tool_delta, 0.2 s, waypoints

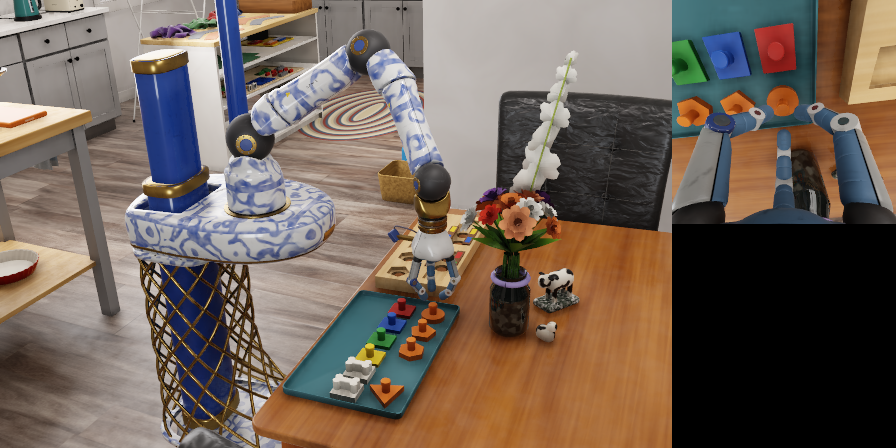R 161 799 1418, 0 100 1, 88 -1 48, 29, tips 0 -22 146, 20 11 146, -19 11 146. Base. Camera 1604, -2 41 91, 100 6 0

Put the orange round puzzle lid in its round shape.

R499500504500499500499t500500500i500500500m500500500 B500500500
